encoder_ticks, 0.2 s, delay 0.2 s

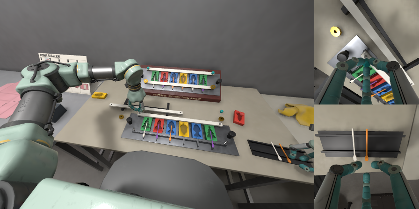R joints 88 94 -94 106 -123 102 -76, 328 -555 64, 0 0 -100, -56 -83 0, 27, tips 0 -21 146, 18 11 147, -19 10 146. L joints 93 39 -96 107 -121 103 25, 480 179 84, 0 0 -100, 98 -18 0, 13, tips 0 15 147, 12 -7 147, -12 -7 147. Torso joints 357. Base. Camera 104 11 542, 68 11 -73, 16 -99 0
3053,3112,982,3252,647,3208,1189,27,0,-21,146,18,11,147,-19,10,146,3106,2497,957,3264,669,3218,2330,13,0,15,147,12,-7,147,-12,-7,147,357,0,0,2048

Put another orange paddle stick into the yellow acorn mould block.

3045,3111,973,3249,654,3185,1203,16,0,-20,146,16,9,147,-16,10,146,3094,2500,945,3272,664,3198,2287,0,0,-4,135,-11,7,130,11,7,129,357,0,0,2048
